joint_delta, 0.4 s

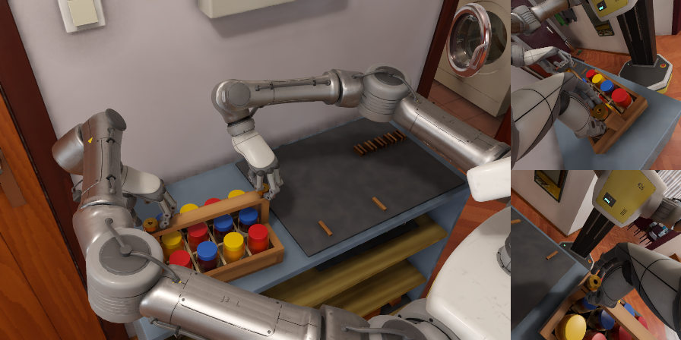R joints 97 23 -73 68 132 -106 -107, 591 24 176, 0 0 -100, -100 5 0, 38, tips 14 24 134, 26 78 135, 7 78 135, -11 43 71. L joints 89 58 -79 67 138 -94 -94, 670 290 174, 0 0 -100, 54 84 0, 38, tips 14 -24 134, 26 -77 136, 7 -78 135, -11 -43 71. Torso joints 631. Base. Camera 18 555 944, 55 -49 -68, -65 -76 2

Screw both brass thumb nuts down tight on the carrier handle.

R500500500500500500500501t500500500m500499500r500500500 L500501503500500483489471t502491500i500510500m500514500r500500500 B500500500
